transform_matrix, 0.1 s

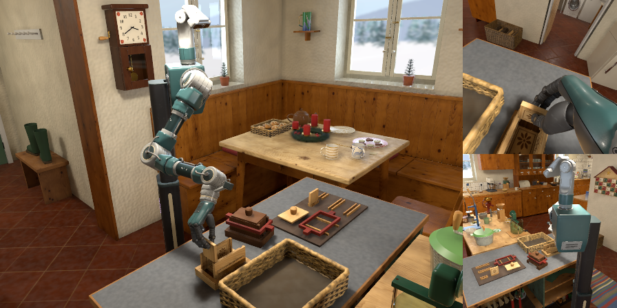R -18 -648 943, 17 -33 -93, -90 -44 -1, 6, tips 14 36 124, 24 57 125, 6 57 126, -10 43 56, -22 42 51. Base. Camera -170 -1648 1632, 22 91 -35, 97 -25 -4
matrix: 0.410 -0.896 0.171 -0.018 -0.831 -0.445 -0.334 -0.648 0.375 -0.006 -0.927 0.943; gripper: 0.006; thumb: 0.014 0.036 0.124; index: 0.024 0.057 0.125; middle: 0.006 0.057 0.126; ring: -0.010 0.043 0.056; little: -0.022 0.042 0.051
base: 0.000 0.000 0.000

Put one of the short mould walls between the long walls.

matrix: 0.411 -0.896 0.172 -0.018 -0.831 -0.445 -0.333 -0.648 0.375 -0.006 -0.927 0.941; gripper: 0.000; thumb: 0.015 0.047 0.121; index: 0.023 0.052 0.124; middle: 0.006 0.051 0.123; ring: -0.010 0.044 0.055; little: -0.021 0.041 0.052
